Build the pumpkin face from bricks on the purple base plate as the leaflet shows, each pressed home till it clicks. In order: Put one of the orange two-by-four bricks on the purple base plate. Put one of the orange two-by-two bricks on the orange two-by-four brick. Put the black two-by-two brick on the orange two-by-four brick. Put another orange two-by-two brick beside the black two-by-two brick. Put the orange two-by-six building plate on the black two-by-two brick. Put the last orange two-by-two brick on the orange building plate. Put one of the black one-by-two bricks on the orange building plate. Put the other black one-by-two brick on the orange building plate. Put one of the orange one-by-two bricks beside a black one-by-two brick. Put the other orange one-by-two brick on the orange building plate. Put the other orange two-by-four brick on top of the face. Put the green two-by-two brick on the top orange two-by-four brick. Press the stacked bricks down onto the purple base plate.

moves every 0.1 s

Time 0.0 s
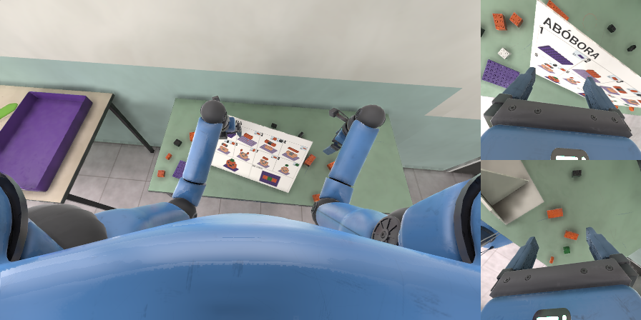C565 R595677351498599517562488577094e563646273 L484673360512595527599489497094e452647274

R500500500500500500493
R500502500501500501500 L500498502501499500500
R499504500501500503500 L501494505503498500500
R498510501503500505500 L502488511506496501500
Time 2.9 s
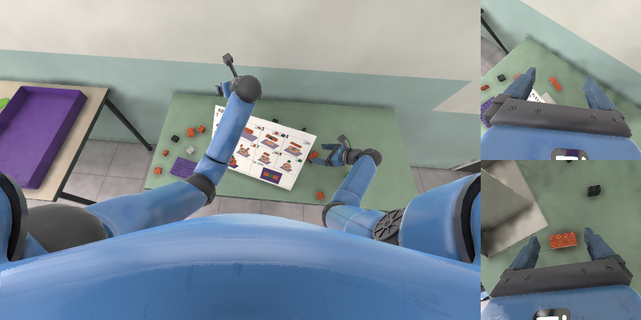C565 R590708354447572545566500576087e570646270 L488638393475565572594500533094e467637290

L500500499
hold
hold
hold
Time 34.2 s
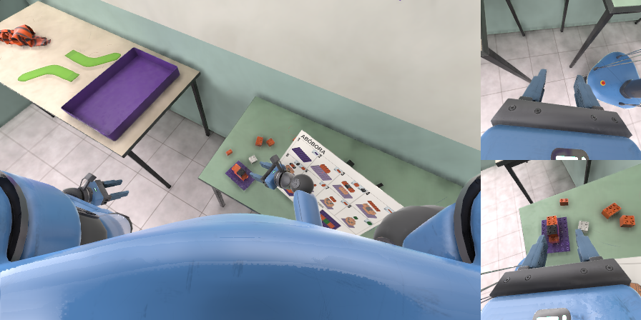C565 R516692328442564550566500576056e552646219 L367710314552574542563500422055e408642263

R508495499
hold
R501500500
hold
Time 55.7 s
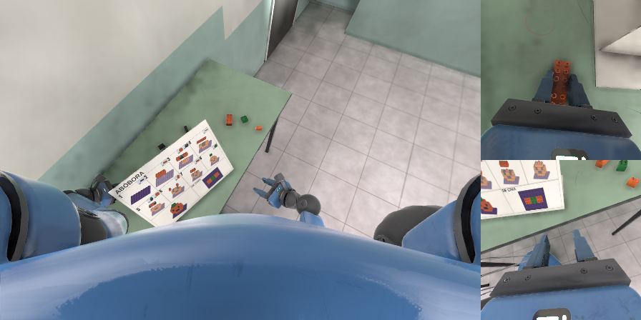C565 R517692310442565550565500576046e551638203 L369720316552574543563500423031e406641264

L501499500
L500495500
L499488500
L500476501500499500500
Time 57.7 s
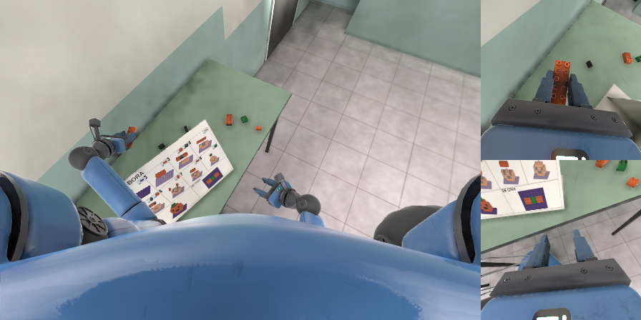C565 R517692310442565550565500576046e551638202 L383672360508564576599501490031e433649259

hold
hold
hold
B499500503
B497498512
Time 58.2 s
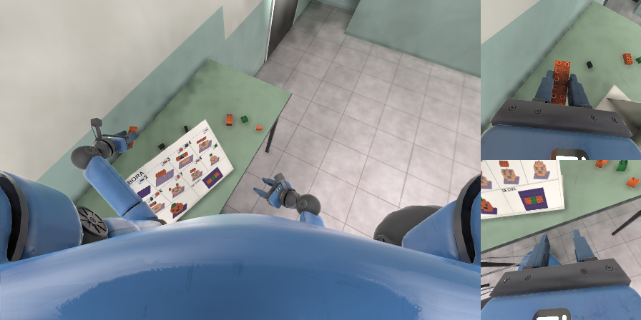C565 R517692310442565550565500576046e551638202 L383672360507564576600501490031e434649259

B494497524
B491495536
L500498498 B489494547
B487492557
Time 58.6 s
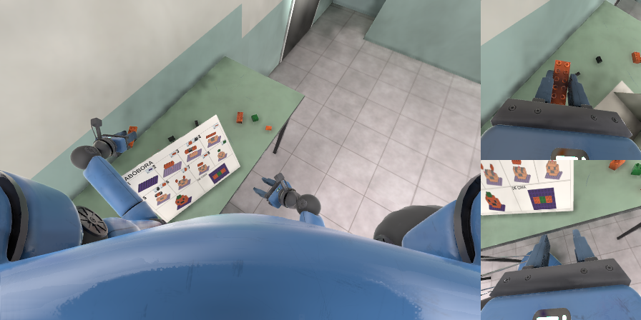C565 R517692310442565550565500576046e551638202 L383672360507564576600500490031e434649259

B485491565
B484490570
B483490573
B483490574
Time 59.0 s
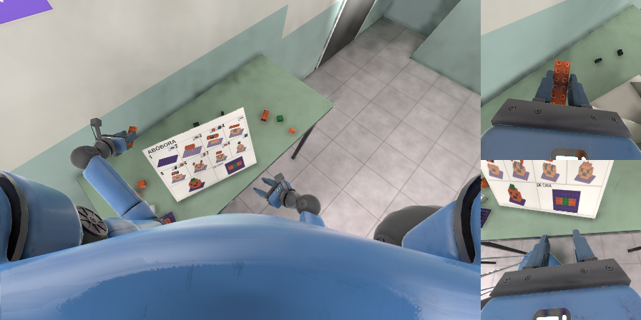C565 R517692310442565550565500576046e551638202 L383672360507564576600500490031e434649259

B483490573
B484491570
B485492564
B487493557
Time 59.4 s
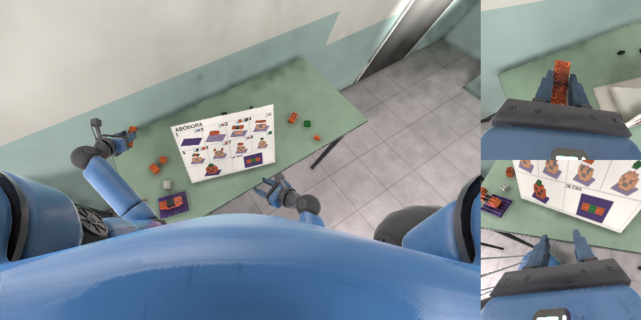C565 R517692310442565550565500576046e551638203 L383672360507564577599500490031e434649260

B489493548
B492495537
B494497525
B497499513
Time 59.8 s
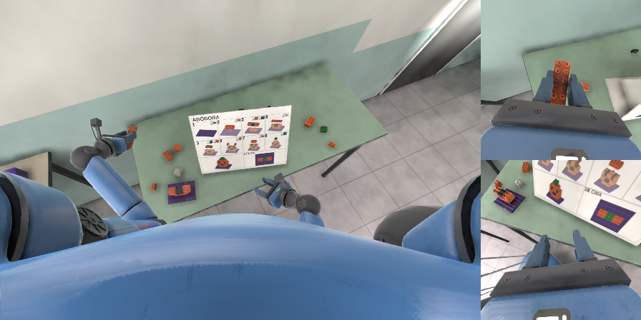C565 R517692310442565550565500576046e551638203 L383672360507564577599501490031e433649260

B500500507
B502501512
B504502524
B505503537
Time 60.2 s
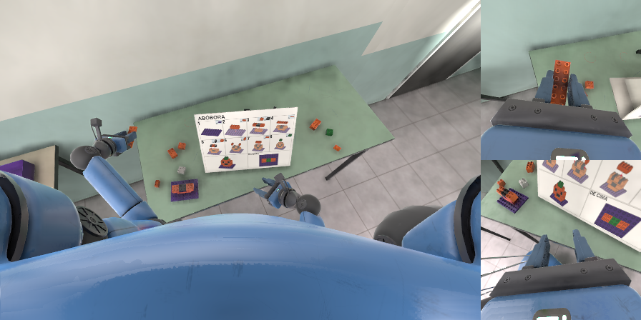C565 R517692310442565550565500576046e551638203 L383672360507564576600501490031e433649259

B506504549
B507505558
B508506565
B509506570
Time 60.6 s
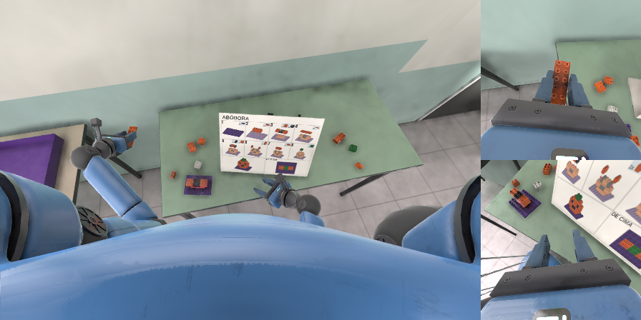C565 R517692310442565550565500576046e551638203 L383672360507564576600501490031e434649259

B509506573
B509506574
B509506573
B509506570
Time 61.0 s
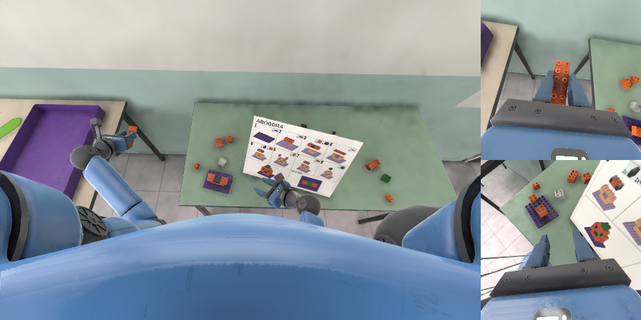C565 R517692310442565550565500576046e551638202 L383672360507564576599500490031e434649259

B508506564
B507505557
B506504548
B505503537
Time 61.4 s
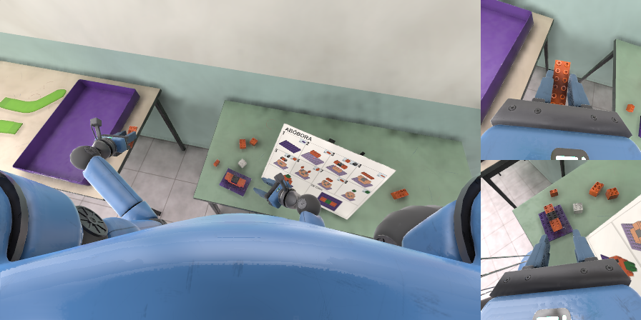C565 R517692310442565550565500576046e552638202 L383672360507564576599500490031e434649259

B504502525
B502501512
hold
hold
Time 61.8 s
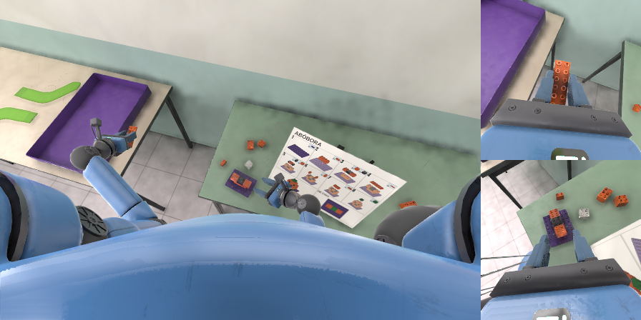C565 R517692310442565550565500576046e551638202 L383672360507564576599500490031e434649259

R502494502500502500500 L506500498500503500500 B500500500
R504487506500505500500 L514502496500507500500
R507477511500508501500 L526506493499512500500
R511467517500512502500 L538509490498518500500
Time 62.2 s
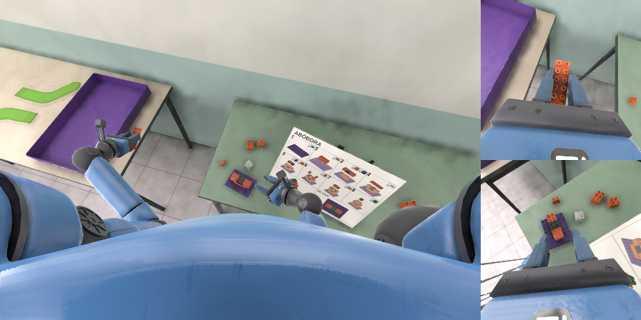C565 R519686313446565554571501571046e551638202 L389673358515565575598501480031e435650258

R516461522500515501500 L547510488498522500500
R520460524500516501500 L552511486499524500500
R528465527499515501500 L553512485499526500500
R535471528498513500500 L553511485498526501500
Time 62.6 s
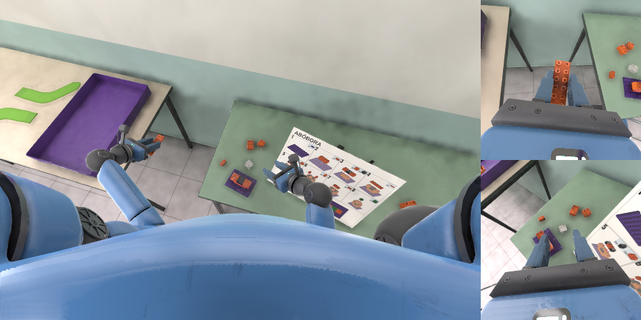C565 R528670323458564564585503553046e549640206 L411678352540566564585501447031e439650255

R540475527498512499500 L552512484498525501500
R543476523498511498500 L552512484499525501500
R545476518498511497500 L552511484499526501500
R546475514498512497500 L551511483498526501500
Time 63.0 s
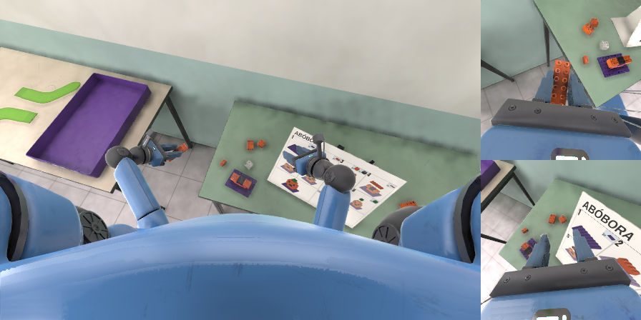C565 R547658333471567568593502537046e543646220 L434683345559569543558501419031e442650252

R545473513500515498500 L551511482499526501500
R544473512501517499500 L550511483499525501500
R545476511502516500500 L549512483499525501500
R547481510503514500500 L549512483499526502500
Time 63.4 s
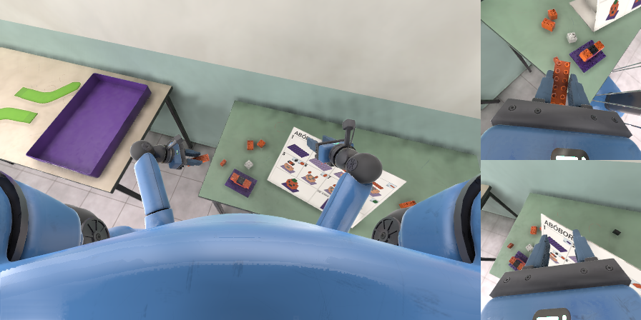C565 R567647338489567574599501514046e544649234 L457689337569571516522500403031e442650252

R549492508502509500500 L549511484500526502500
R550503507501504500500 L548511484500525501500
R547509506 L548511483500525501500
R540511504501499499500 L547511484500525502500
